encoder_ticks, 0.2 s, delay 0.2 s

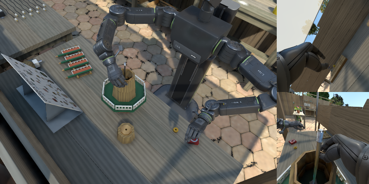R joints 94 42 -92 82 136 -51 -14, 563 -70 253, -32 47 -82, 67 72 15, 6, tips 13 29 104, 18 48 106, 3 47 105, -11 46 102, -23 43 91. L joints 96 79 -125 127 -26 -54 95, 537 325 169, 72 22 -66, -70 23 -68, 8, tips 12 -25 104, 13 -54 106, 5 -37 62, -8 -34 56, -18 -33 50. Torso joints 637. Base. Camera 977 345 972, -47 -37 -80, -69 72 8
3118,2523,997,2976,3591,1464,1893,6,13,29,104,18,48,106,3,47,105,-11,46,102,-23,43,91,3142,2947,628,3491,1748,1436,3134,8,12,-25,104,13,-54,106,5,-37,62,-8,-34,56,-18,-33,50,637,0,0,2048

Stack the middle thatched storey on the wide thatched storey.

3118,2523,996,2975,3591,1464,1894,12,12,27,104,18,51,105,3,51,105,-11,51,103,-23,47,91,3142,2947,628,3491,1748,1436,3134,7,12,-25,104,13,-54,105,5,-36,62,-9,-34,55,-18,-33,50,637,0,0,2048
